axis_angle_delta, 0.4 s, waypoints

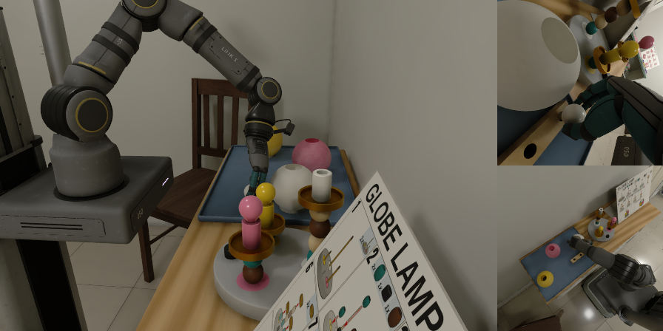R 395 62 56, -26 4 -97, 15 -99 -8, 30, tips 13 17 104, 18 60 105, 3 60 105. Base. Camera 479 -659 410, -12 92 -38, 99 12 -3

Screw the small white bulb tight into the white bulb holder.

position: 0.0 0.0 1.3; gripper: 1.3; thumb: 0.1 1.4 -0.3; index: -0.1 -0.9 -0.2; middle: 0.0 -0.5 -0.1
base: 0.0 0.0 0.0
